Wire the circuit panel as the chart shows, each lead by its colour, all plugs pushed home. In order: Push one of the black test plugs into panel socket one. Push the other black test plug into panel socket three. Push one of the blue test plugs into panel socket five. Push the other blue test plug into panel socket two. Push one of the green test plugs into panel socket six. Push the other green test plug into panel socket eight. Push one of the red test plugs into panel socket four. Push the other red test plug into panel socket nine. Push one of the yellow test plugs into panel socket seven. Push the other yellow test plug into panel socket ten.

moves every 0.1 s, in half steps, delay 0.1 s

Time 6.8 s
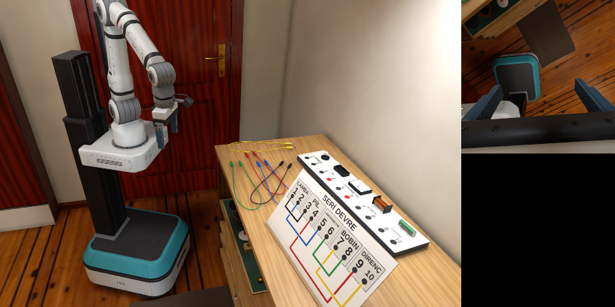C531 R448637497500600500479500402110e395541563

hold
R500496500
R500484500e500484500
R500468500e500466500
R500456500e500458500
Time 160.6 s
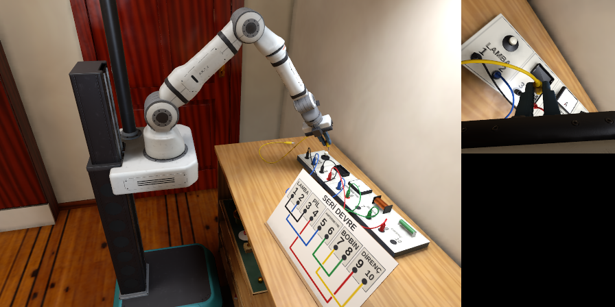C531 R606664542555583511580451465012e514545522

R507500483508510496500e505500491
R506500483508512496500
R510498482506512496500e508494494
R506502481505512497500e514494496
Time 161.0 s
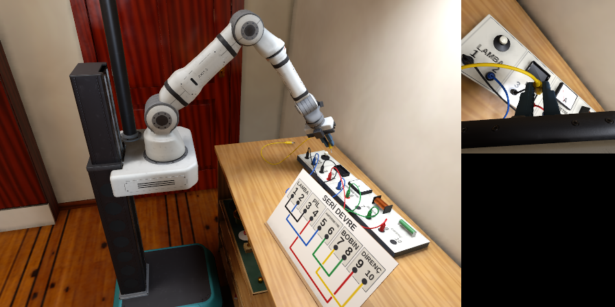C531 R607665538557581511576452457012e514546520

R512502481508514496500
R514518477509516497500
R516512476512518495500
R517504468514522496500
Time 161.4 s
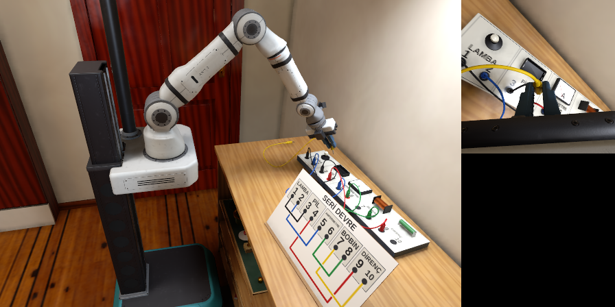C531 R609664535559580509572453450012e515545519

R525498447519534494500
R534498429525544489500
R537500417527548488500
R538500416528548486500
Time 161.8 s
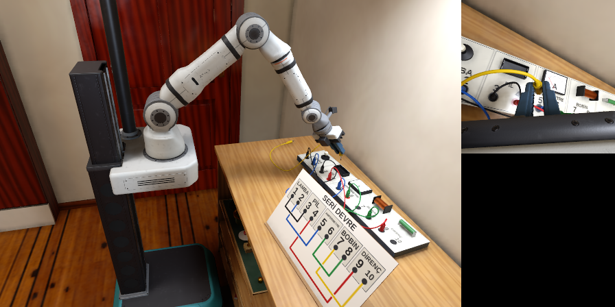C531 R615664522565576504552459425012e518548514

R538500416526548483500
R538500414525548483500
R537500411523548482500
R537498413521550481500
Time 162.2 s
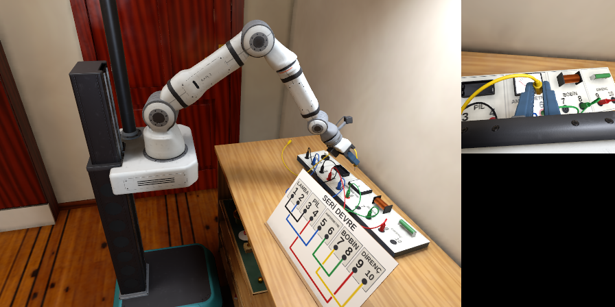C531 R625664504573568493517472405012e522552507

R533498412521550481500
R518504413519550485500
R486518420518552489500
R468538437516552495500
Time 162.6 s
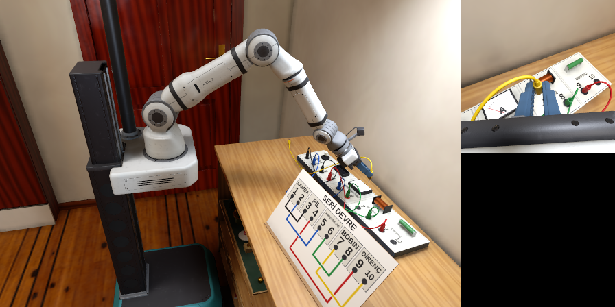C531 R630665485575562475477488403012e526557502

R477574467516544497500
R494590492513532498500
R505574504506518500500
R507542504
